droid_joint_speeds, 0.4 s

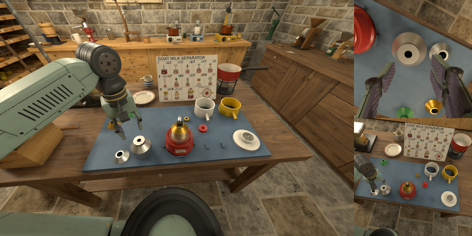R joints -92 106 61 123 59 102 116, 535 141 186, 0 -1 -100, -42 91 -1, 56. Torso joints 617. Base. Head -5 45. Camera 237 -7 529, 70 -6 -71, -9 -100 0

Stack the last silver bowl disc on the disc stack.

[-0.35, -0.18, 0.31, 0.01, 0.34, -0.11, 0.31, 0.54, 0.000, 0.000, 0.000, 0.000, 0.00, 0.00]
